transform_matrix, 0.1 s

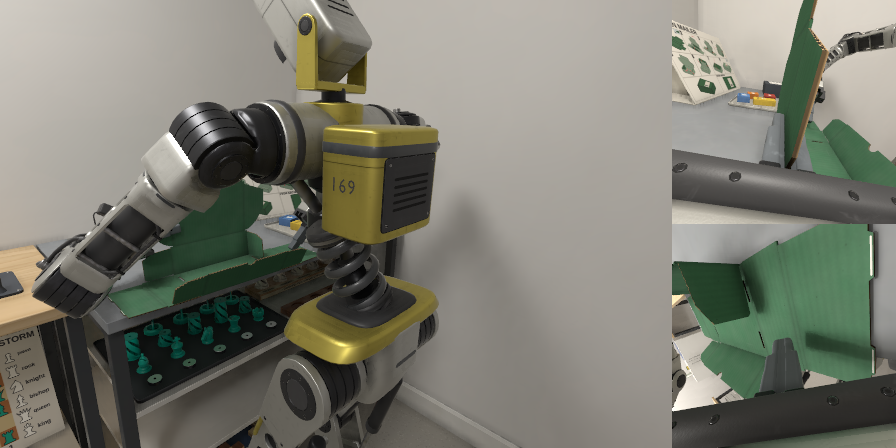R 361 -188 835, 9 69 -72, -2 -72 -69, 0. L 475 101 923, -3 -99 11, -100 3 -5, 2. Base. Camera -428 494 1217, 65 -71 -29, -73 -68 3
right matrix: 0.995 -0.024 0.092 0.361 -0.081 -0.722 0.687 -0.188 0.050 -0.691 -0.721 0.835; gripper: 0.000
left matrix: -0.051 -0.998 -0.034 0.475 0.113 0.028 -0.993 0.101 0.992 -0.054 0.111 0.923; gripper: 0.002
base: 0.000 0.000 0.000

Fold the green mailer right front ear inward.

right matrix: 0.999 -0.023 0.023 0.305 -0.033 -0.763 0.646 -0.200 0.002 -0.646 -0.763 0.833
left matrix: -0.051 -0.998 -0.034 0.475 0.089 0.030 -0.996 0.100 0.995 -0.054 0.087 0.921; gripper: 0.000
